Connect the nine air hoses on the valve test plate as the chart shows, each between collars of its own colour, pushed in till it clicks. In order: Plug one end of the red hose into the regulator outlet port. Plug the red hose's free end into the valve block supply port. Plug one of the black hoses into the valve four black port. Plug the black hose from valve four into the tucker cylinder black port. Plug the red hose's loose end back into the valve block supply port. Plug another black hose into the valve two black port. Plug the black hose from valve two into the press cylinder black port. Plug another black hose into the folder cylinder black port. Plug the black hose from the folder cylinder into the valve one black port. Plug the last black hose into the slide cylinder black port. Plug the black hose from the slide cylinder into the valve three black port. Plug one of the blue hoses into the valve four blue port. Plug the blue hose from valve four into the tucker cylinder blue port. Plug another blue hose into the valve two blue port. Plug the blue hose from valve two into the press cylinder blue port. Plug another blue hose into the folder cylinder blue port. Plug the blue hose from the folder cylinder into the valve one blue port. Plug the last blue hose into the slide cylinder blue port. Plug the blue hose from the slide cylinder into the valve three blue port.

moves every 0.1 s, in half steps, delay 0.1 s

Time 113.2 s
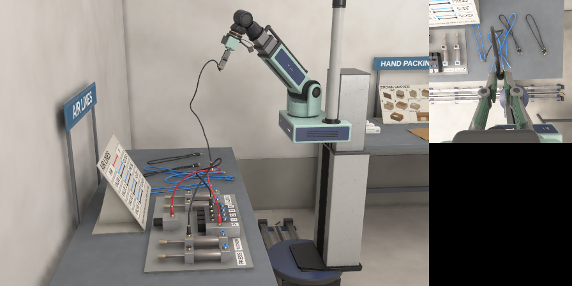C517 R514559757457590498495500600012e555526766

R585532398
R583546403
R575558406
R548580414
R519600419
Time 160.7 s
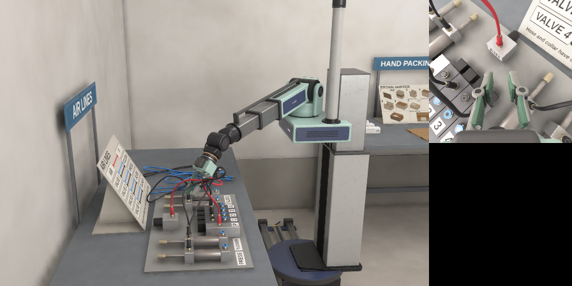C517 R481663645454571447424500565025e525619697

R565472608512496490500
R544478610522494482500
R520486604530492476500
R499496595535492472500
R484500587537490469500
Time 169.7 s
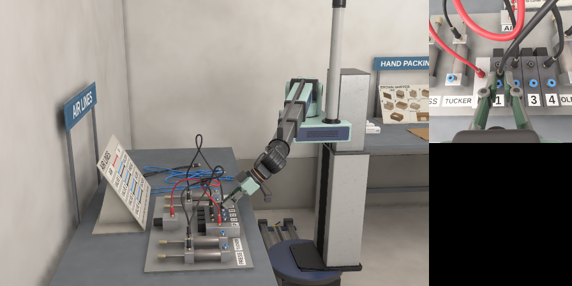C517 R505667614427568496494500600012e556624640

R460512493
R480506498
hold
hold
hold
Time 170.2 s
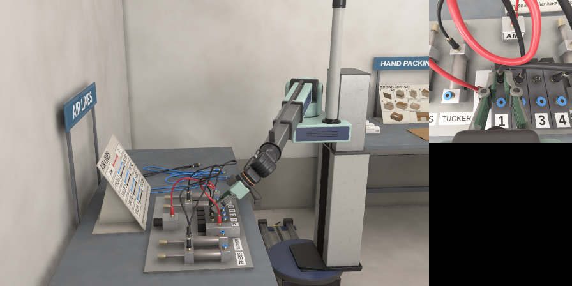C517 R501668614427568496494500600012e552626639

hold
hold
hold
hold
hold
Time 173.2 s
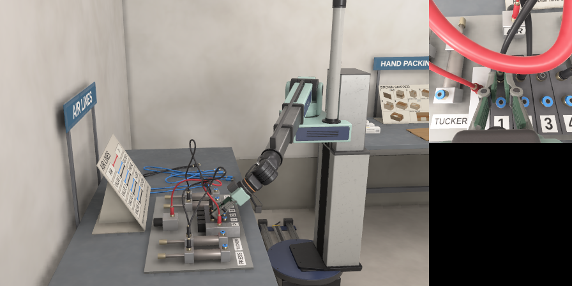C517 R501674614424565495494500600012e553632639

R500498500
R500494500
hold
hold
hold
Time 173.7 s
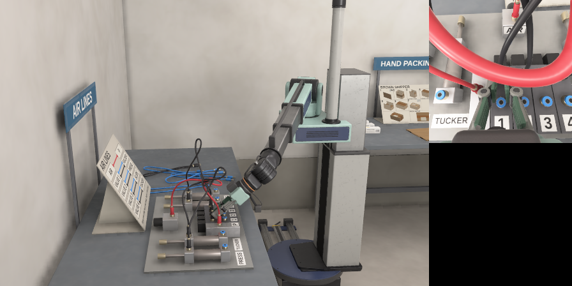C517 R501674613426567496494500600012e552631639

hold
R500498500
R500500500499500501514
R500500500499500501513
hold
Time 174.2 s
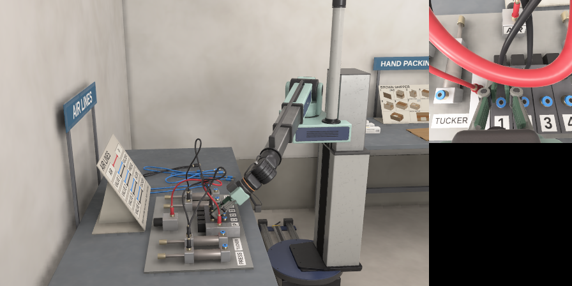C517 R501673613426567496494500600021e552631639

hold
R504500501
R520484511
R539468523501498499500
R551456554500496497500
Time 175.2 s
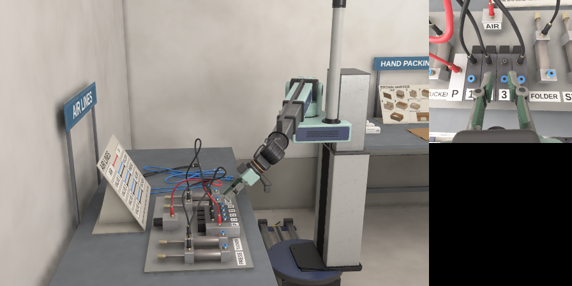C517 R513663637429570492489500599025e562619665

R500470632502490480500
R490470630504490476500
R477476629506490470500
R467480628506490467500
R461488628506492464500
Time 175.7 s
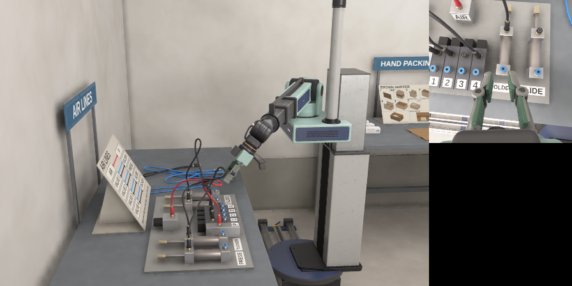C517 R510657665444582489481500598025e554608693

R456496629506492464500
R454506627509490464500
R454512627510490466500
R456518626509490467500
R456520626509490467500
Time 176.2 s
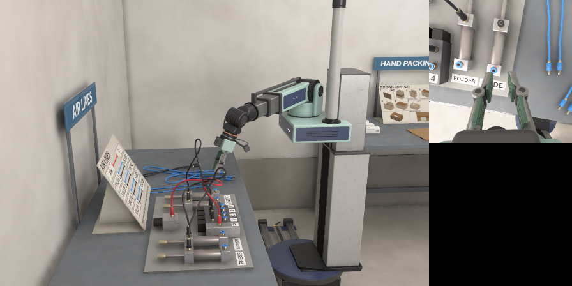C517 R500658692468594491474500597025e535603716

R453522626509490467500
R453522626512490467500
R451522625512490467500
R451520625512490467500
R450520626513490466500
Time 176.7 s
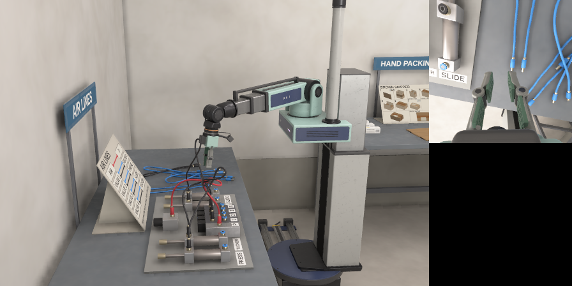C517 R490662719492600497466500594025e515604736

R450518626513490466500
R450518626515492467500
R450518626515492467500
R451520627517490467500
R451520627517490467500
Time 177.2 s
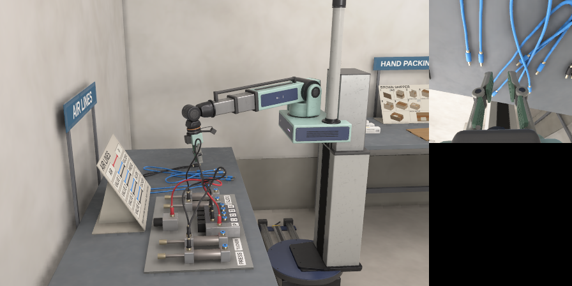C517 R479666746517598507460501592025e492608753

R451522627517490467500
R453524626517490467500
R454526627517490467500
R456528626519490468500
R462532619517492470500
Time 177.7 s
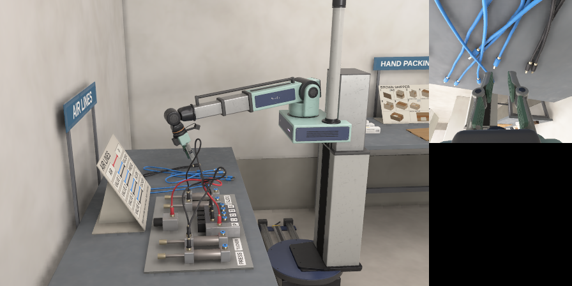C517 R469672773539590520453501588025e471617769

R469534606518492473500
R484536581513494477500
R496536554511496483500
R502526530
hold
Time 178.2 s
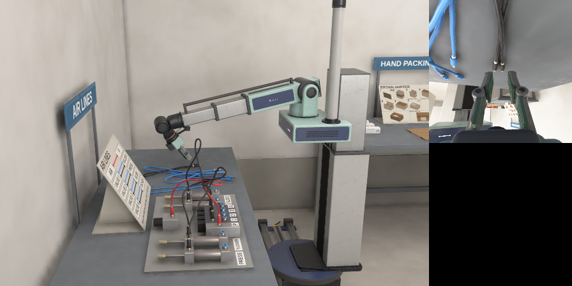C517 R466679790552580529450501587025e460628778

hold
hold
hold
R519504512490500499485
R538510524480500495500
R555516535471502492500
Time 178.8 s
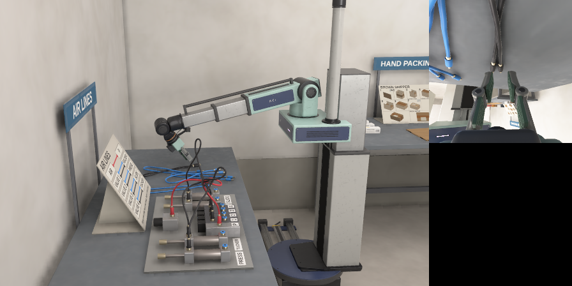C517 R469680793553581524450507586009e462629781

R558516538469502492500
R558516538467502494500
R555516535470502494500
R539518526479502496500
R519520512489502498500
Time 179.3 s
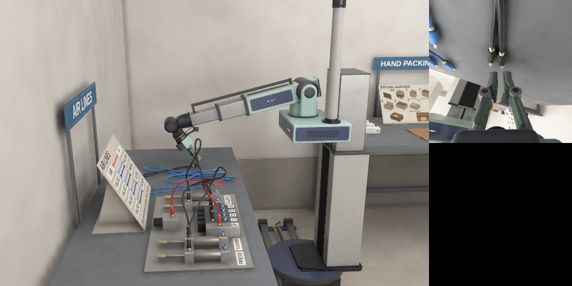C517 R480684800557582508452526584010e472631797

R504522504
R500522500
R500516500
R500508500
R497502506
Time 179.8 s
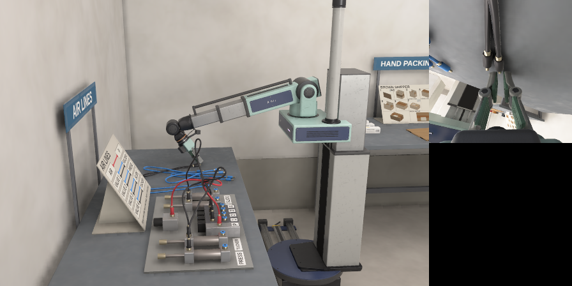C517 R480688800558582506453528584010e472635799

R493500513
R489500520
R488500522501500501515
R492500512513500507500
R499500501527500515500
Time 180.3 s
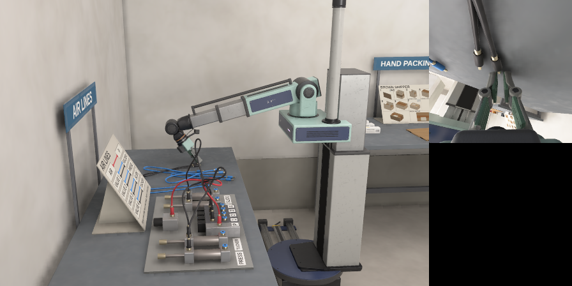C517 R479688804557582507452526584017e471635801

R505500491537500522500
R507500490539500523500
R505498491527500515500
R504498493514500508500
R501498496
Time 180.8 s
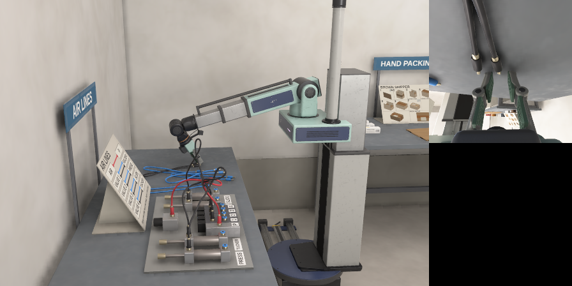C517 R480687802546585526451501587025e477633790

R498494496
R483484492
R467474485
R468478487
hold
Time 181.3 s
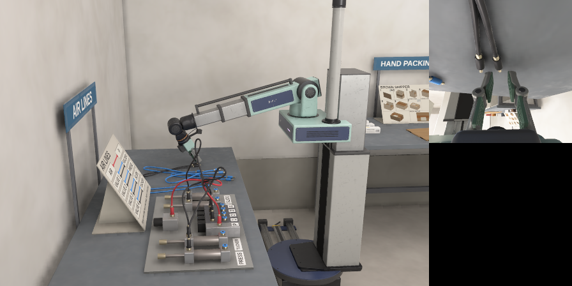C517 R476684800546585526451500587025e474630788

hold
hold
R496500496504494493492
R491498492508490486500
R488498489514486480500
R487500490514486480500
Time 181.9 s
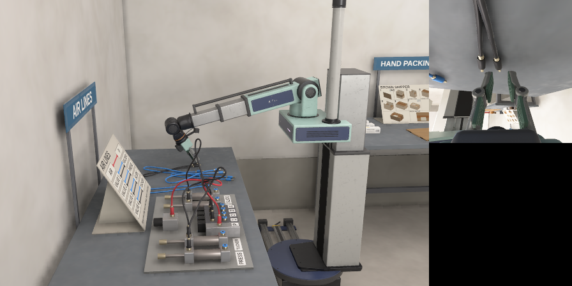C517 R474683799549582530448500585017e470632784

R491504495
R496508496504494493500
R499516499
R500522500
R500522500
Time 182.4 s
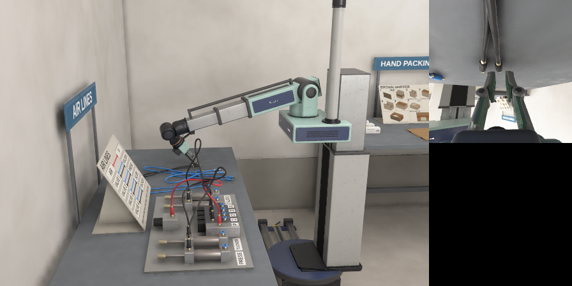C517 R473685798553576537443500582017e467636781

R500518500
hold
hold
hold
R500500500500500500483
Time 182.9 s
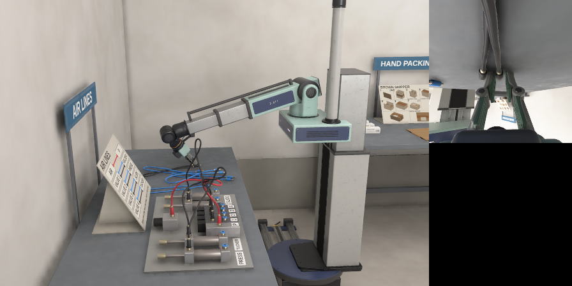C517 R473688798553576537443500582017e466638781

hold
hold
hold
hold
hold
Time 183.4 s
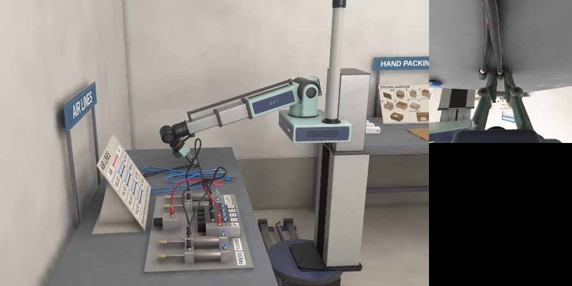C517 R473688798553576537443500582012e466638781

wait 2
R499472499497500503500
R497442497495502509500
R493404496488502519500
R490384493484502526500
R484372488478504532500
R478370482478508532500
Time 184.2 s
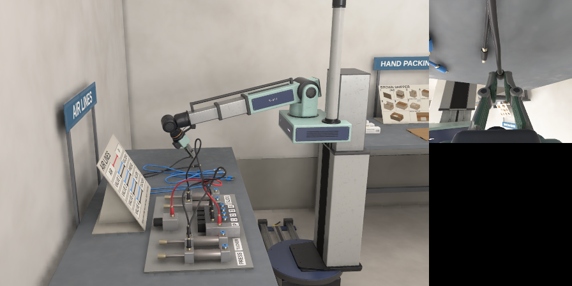C517 R471672797545584531444500583012e471617784

R471370475481514529500
R465370470485518524500
R462370464488520522500
R461370463489522520500
R456372462489524523500
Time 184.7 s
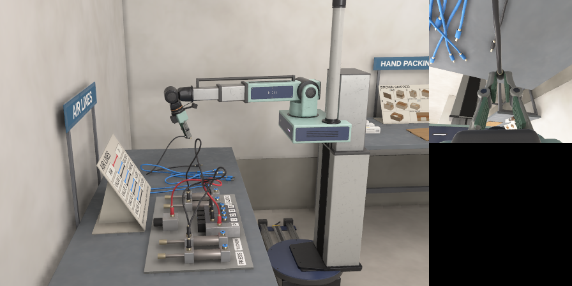C517 R465644791529594516453500588012e473588786

R455372460488524524500
R452372458488524527500
R451372456490524529500
R451374456491526530500
R452374458491524530500
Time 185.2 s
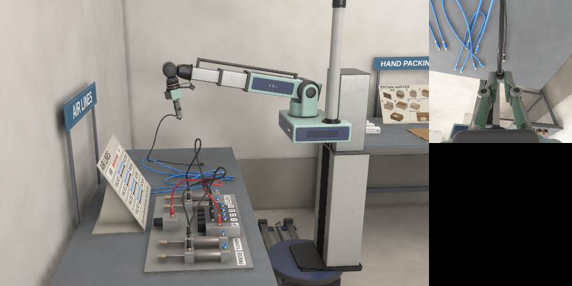C517 R455616782512599504469500595012e473562783

R455372460492524529500
R455370463494522527500
R459368467495520526500
R462366470496518524500
R468364473496516521500
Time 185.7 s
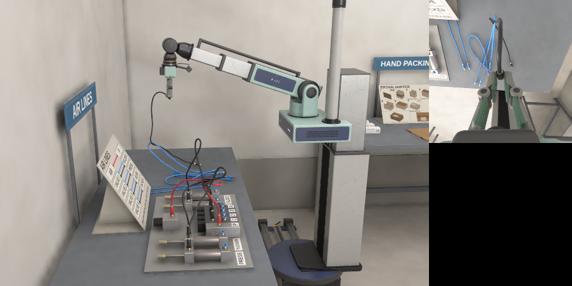C517 R446588774492600499486500599012e473538779

R472364477498514517500
R481372485499510513500
R488382492500506508500
R494404495
R497428497
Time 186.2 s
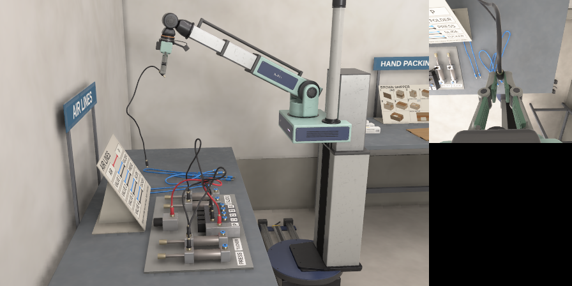C517 R441560770481598499494500600012e473515776

R499458499
hold
hold
hold
hold
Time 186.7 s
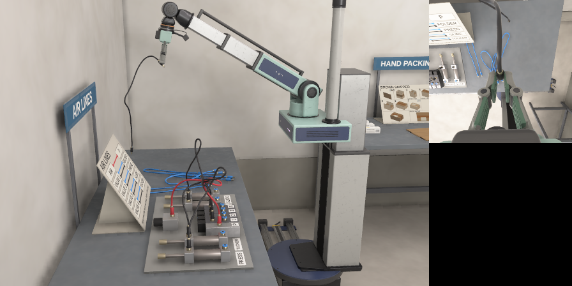C517 R441553770481598499494500600012e473510775

hold
hold
hold
hold
hold
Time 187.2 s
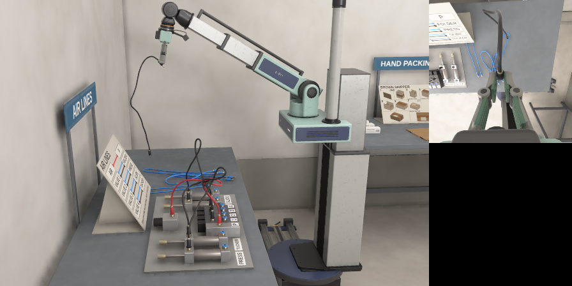C517 R441553770481598499494500600012e473510775

hold
hold
hold
hold
hold
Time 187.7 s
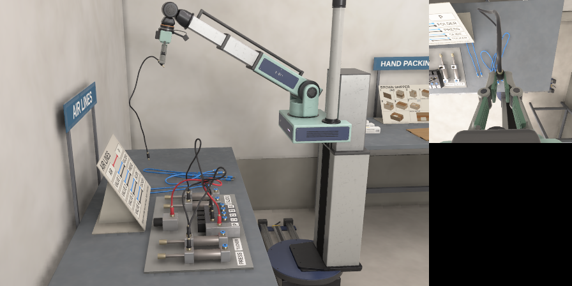C517 R441553770481598499494500600012e473510775

hold
hold
hold
hold
hold
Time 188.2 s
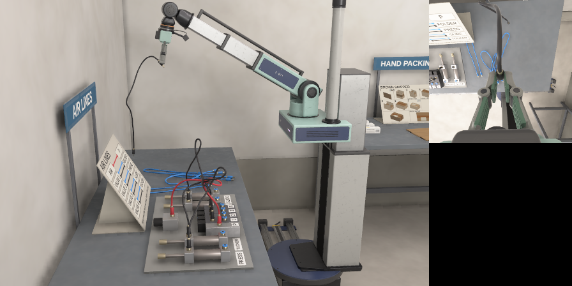C517 R441553770481598499494500600012e473510775

hold
hold
hold
hold
hold
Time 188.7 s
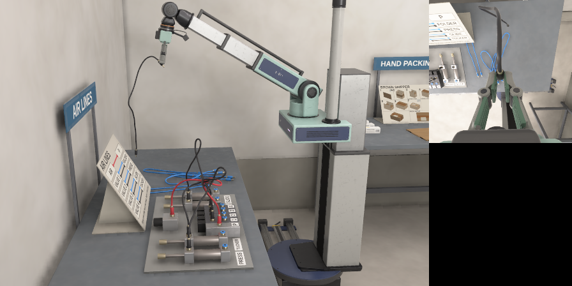C517 R441553770481598499494500600012e473510775

hold
hold
hold
hold
R522502512500500503500
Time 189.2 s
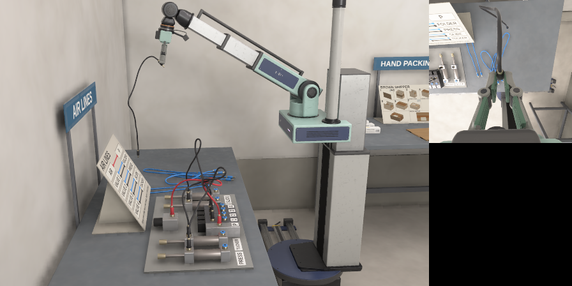C517 R441553770481598499494500600012e473510775

R547506525500500506500
R581510543500500508500
R601512554499502510500
R611514558499502510500
R615516559500500508500
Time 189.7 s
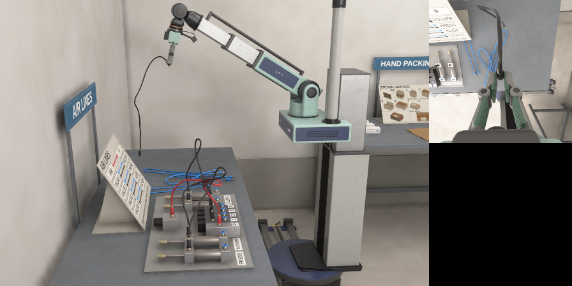C517 R454555777476597499495500600012e491514783

R615516559500500508500
R614516560500500508500
R614518560500500508500
R612524559500500508500
R612532559499500507500
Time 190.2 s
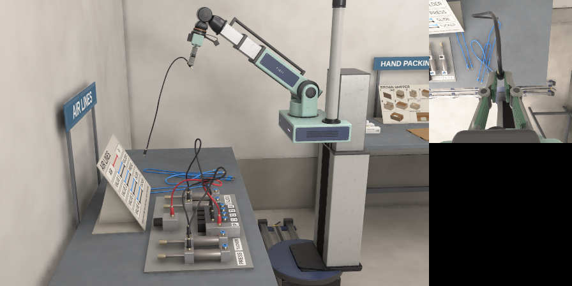C517 R479558790470595498494500600012e518520795

R609540556500500506500
R606550556
R595560548500500503500
R550578514
R499594477
